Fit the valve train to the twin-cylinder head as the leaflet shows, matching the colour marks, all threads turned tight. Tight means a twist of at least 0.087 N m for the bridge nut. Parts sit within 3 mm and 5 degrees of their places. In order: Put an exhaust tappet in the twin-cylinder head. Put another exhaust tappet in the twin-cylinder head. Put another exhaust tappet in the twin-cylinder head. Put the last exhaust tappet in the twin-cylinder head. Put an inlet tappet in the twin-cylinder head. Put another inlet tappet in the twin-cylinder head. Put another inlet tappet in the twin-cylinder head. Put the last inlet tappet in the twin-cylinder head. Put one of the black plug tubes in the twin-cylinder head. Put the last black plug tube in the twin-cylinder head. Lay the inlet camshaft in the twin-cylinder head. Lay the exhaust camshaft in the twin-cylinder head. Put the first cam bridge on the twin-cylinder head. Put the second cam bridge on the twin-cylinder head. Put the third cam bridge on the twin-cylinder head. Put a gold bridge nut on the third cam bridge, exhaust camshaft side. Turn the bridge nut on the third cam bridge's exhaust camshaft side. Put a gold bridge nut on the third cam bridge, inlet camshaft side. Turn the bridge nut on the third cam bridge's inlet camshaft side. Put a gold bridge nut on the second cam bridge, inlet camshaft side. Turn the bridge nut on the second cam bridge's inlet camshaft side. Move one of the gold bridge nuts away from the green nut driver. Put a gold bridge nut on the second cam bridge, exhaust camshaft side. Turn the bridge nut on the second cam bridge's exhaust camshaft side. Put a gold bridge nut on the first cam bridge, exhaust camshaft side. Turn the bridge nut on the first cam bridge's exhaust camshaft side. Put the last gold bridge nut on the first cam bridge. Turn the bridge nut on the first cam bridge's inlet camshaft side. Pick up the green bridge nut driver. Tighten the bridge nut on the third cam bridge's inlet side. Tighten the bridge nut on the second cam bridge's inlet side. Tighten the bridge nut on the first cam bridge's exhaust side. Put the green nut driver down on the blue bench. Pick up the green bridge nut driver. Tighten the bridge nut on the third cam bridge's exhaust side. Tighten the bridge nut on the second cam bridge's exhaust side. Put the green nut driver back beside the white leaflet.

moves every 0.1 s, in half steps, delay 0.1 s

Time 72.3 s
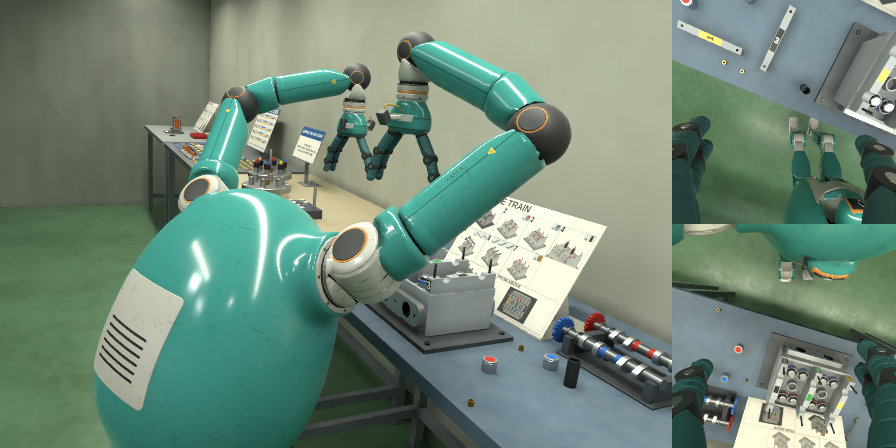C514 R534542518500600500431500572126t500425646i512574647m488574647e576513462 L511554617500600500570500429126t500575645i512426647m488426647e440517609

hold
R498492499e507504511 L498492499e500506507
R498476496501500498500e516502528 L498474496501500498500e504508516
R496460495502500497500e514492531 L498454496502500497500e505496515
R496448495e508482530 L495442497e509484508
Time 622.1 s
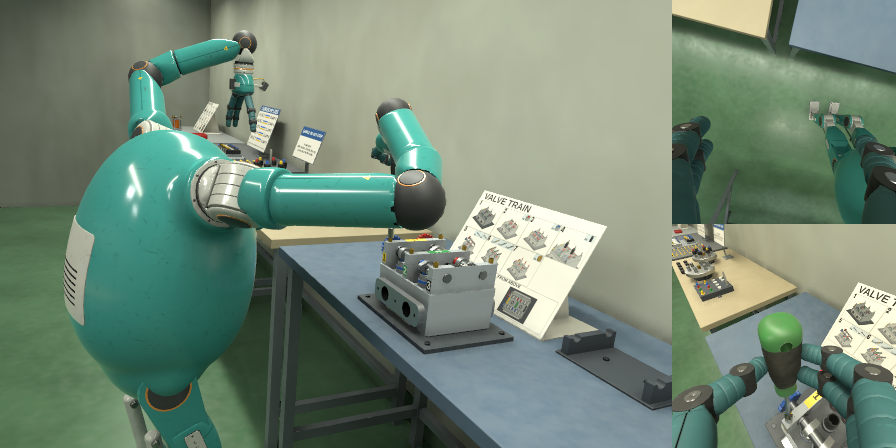C514 R538543585518549585598501478025t500478645i512521646m488519646e534541466 L430535682500600500557500418126t500575645i512426647m488426647e365506660

R499500502500534500500
R499498502501534498500
R497498501501534498500
R498500499500534500500
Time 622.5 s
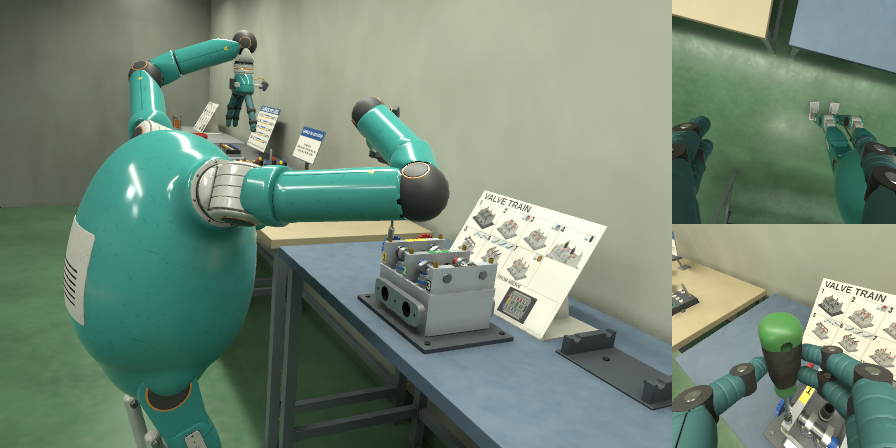C514 R538543586539549578589501454025t500478645i512521646m488519646e536539471 L430535682500600500557500418126t500575645i512426647m488426647e365506660

R498502499498534499500
R499502502498534499500
R499502502500534500500
R499502502500534500500t500527487i500478491m500481492
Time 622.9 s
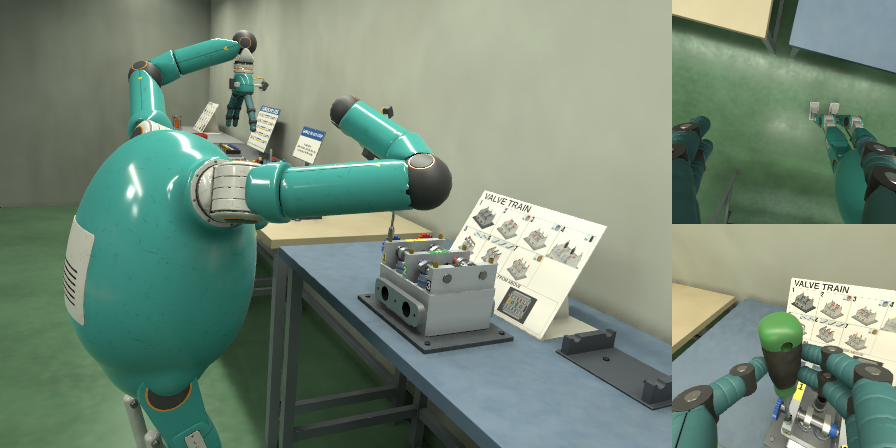C514 R538543585558549565574501433025t500478645i512521646m488519646e539537482 L430535682500600500557500418126t500575645i512426647m488426647e365506660

R499502502498526499500
R500502500497514501500
hold
hold
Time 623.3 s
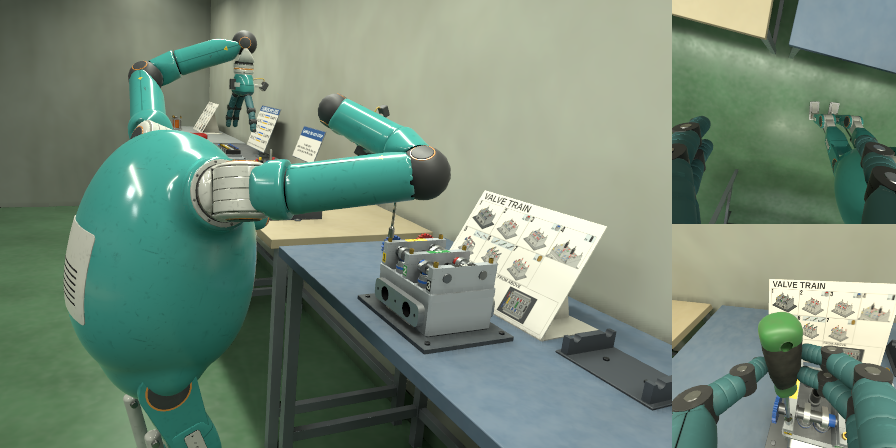C514 R538543585567549555563501422025t500478645i512521646m488519646e540535493 L430535682500600500557500418126t500575645i512426647m488426647e365506660

hold
R496502499501498498500
R493502495501494496500
R492502493502492494500
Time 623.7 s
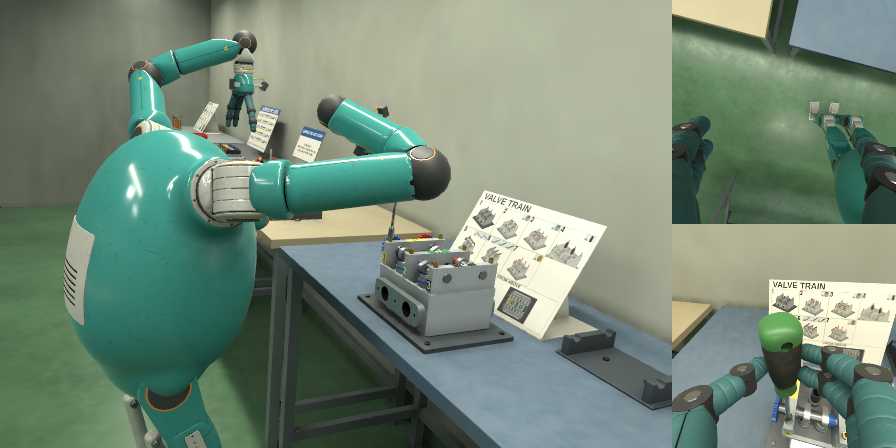C514 R538543585567548556564501423025t500478645i512521646m488519646e540535493 L430535682500600500557500418126t500575645i512426647m488426647e365506660

R492502493502492494500
R493500495501494496500
R498496499
R502492501
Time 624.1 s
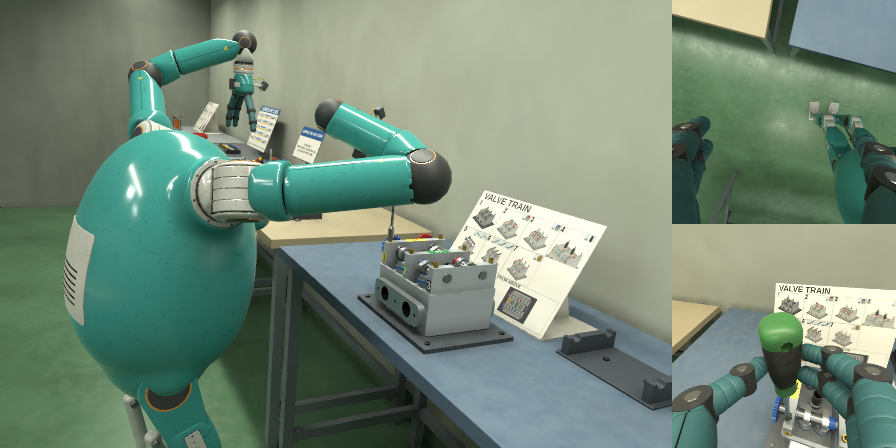C514 R536543584566545560567501426025t500478645i512521646m488519646e540536490 L430535682500600500557500418126t500575645i512426647m488426647e365506660

R500490500
hold
R500498500
hold
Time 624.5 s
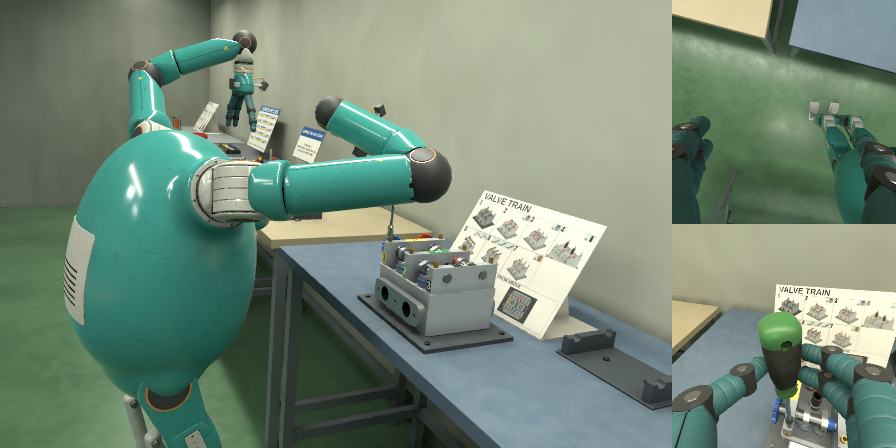C514 R537541584566545560567500426025t500478645i512521646m488519646e540535490 L430535682500600500557500418126t500575645i512426647m488426647e365506660

hold
R502492501500490500500
R502486501499476502500
R504488501499462502500e485506428
R506492502497452501500
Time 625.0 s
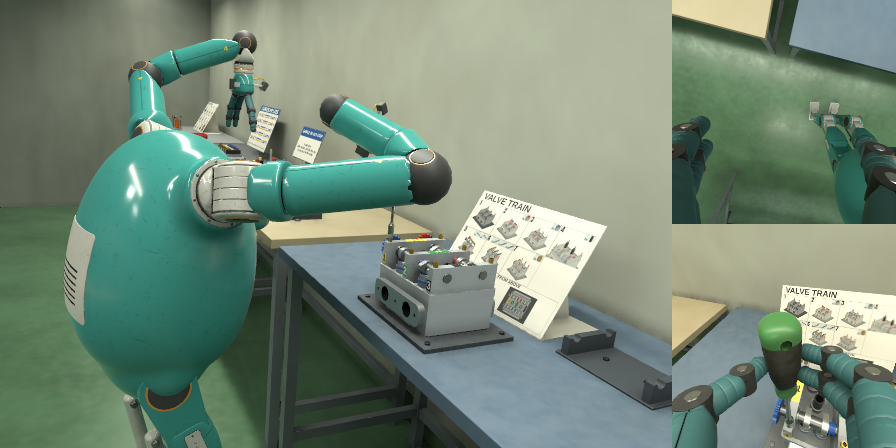C514 R537540584560546565573501432025t500478645i512521646m488519646e539535485 L430535682500600500557500418126t500575645i512426647m488426647e365506660

R505496504497442501500
R504496506497436501500
R504496506497434501500
R503494508497434501500
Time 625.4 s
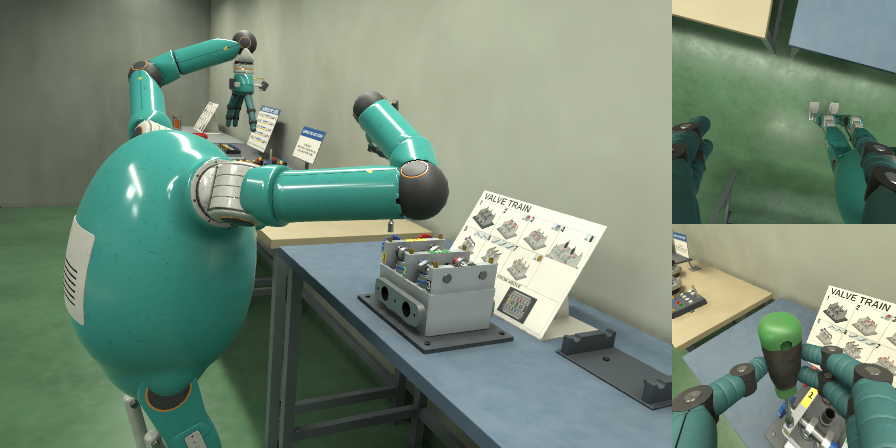C514 R537539586529548583595500467025t500478645i512521646m488519646e535539469 L430535681500600500557500418126t500575645i512426647m488426647e365506660

R503496508497434501500
R501498509498432499500
R497500507498432499500
R496502505498432499500
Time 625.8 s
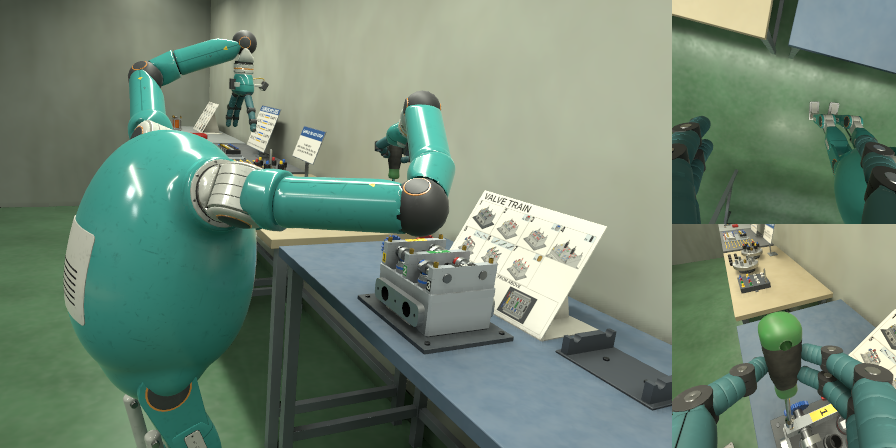C514 R537538587485549586599501516025t500478645i512521646m488519646e537546472 L430535682500600500557500418126t500575645i512426647m488426647e365506660

R494502504499434497500
R494502504497436497500
R495504502497440497500
R495504502499446497500
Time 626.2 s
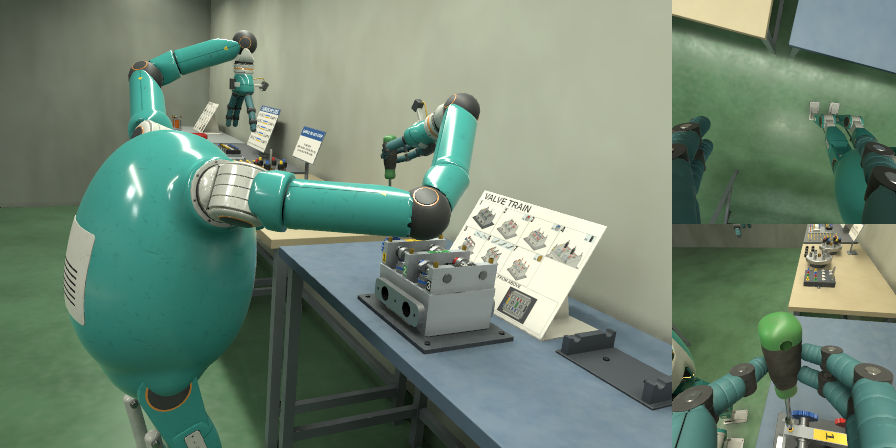C514 R535539588446551567578501562025t500478645i512521646m488519646e542551492 L430535681500600500557500418126t500575645i512426647m488426647e365506660

R496504500498458499500
R497502501498472499500
R498502499499486497500
hold
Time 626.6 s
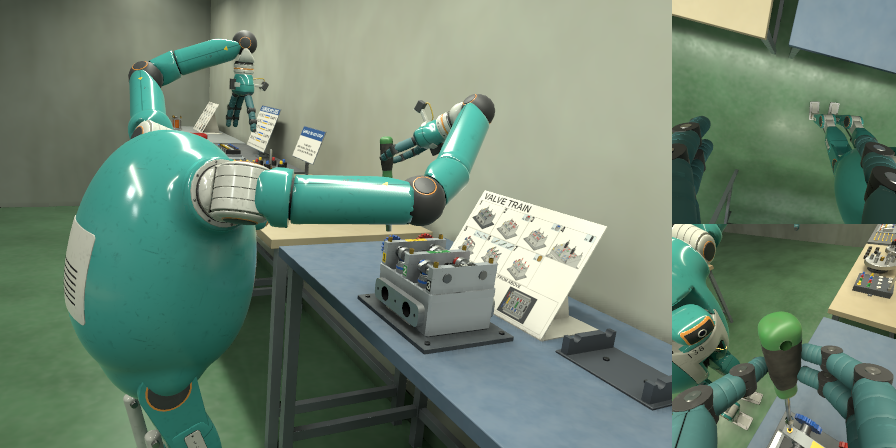C514 R534540587428552546554501584025t500478645i512521646m488519646e542549507 L430535682500600500557500418126t500575645i512426647m488426647e365506660

R500500500500500500500
hold
R500500500
R503508497
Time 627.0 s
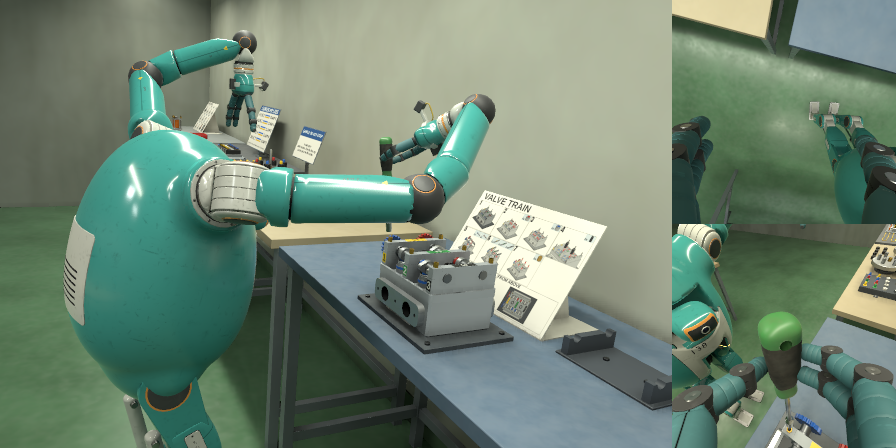C514 R534540587427552545553500585025t500478645i512521646m488519646e542549508 L430535681500600500557500418126t500575645i512426647m488426647e365506660

R505514493
R504514495
R503510499
hold
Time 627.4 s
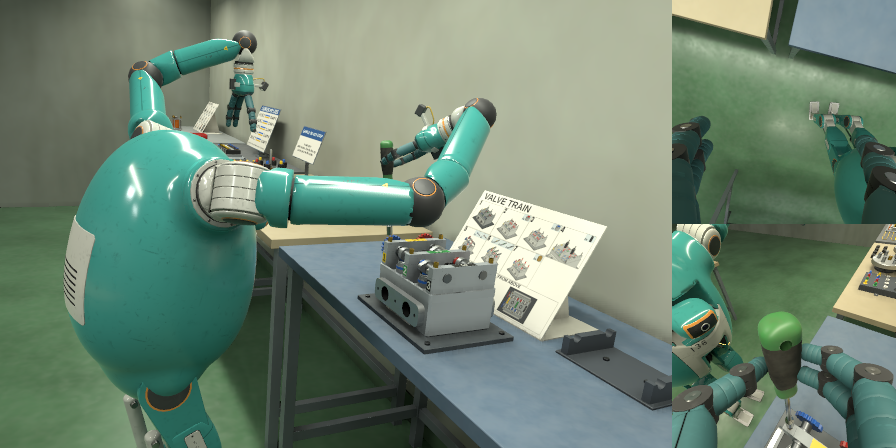C514 R534542586427552545553500585025t500478645i512521646m488519646e542550506 L430535682500600500557500418126t500575645i512426647m488426647e365506660

hold
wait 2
R500502500
R500504500
R500504500
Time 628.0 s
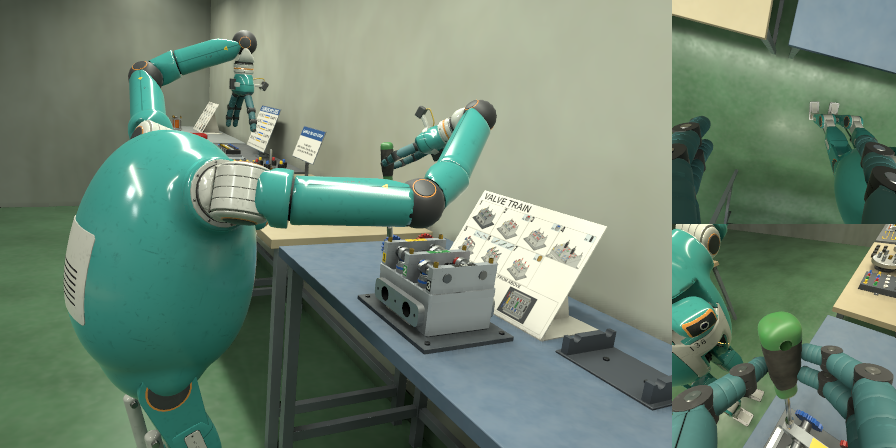C514 R534543587427552545553500585025t500478645i512521646m488519646e542551506 L430535682500600500557500418126t500575645i512426647m488426647e365506660

hold
R501502498
R503502497
R506502496
R508502497
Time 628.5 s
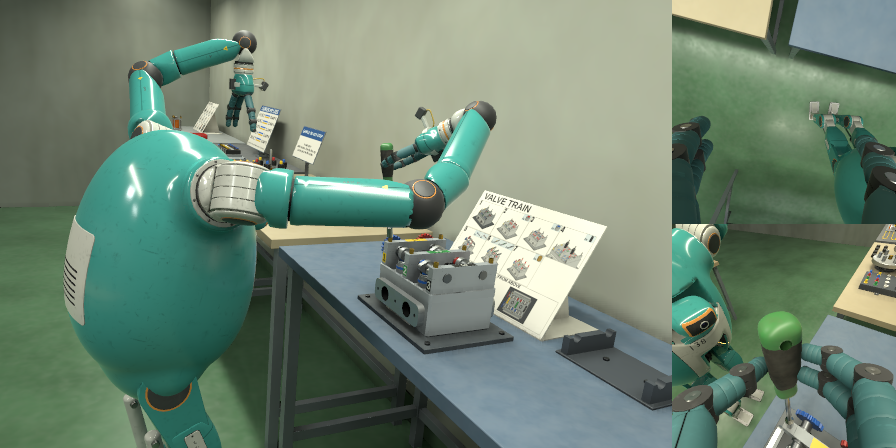C514 R535543586427552545553500585025t500478645i512521646m488519646e542551506 L430535682500600500557500418126t500575645i512426647m488426647e365506660

R508500497
R508500497
R506500496498508499500
R503500497498518499500
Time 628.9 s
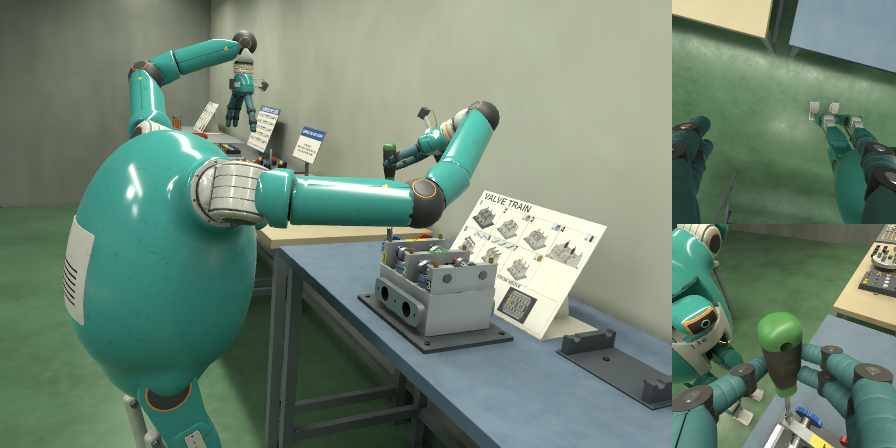C514 R536543586427552545553500585025t500478645i512521646m488519646e542551506 L430535682500600500557500418126t500575645i512426647m488426647e365506660

R503500497500526500500
R501500498500532500500
R500500500501534498500t500528487i500479492
R500500500501534498500
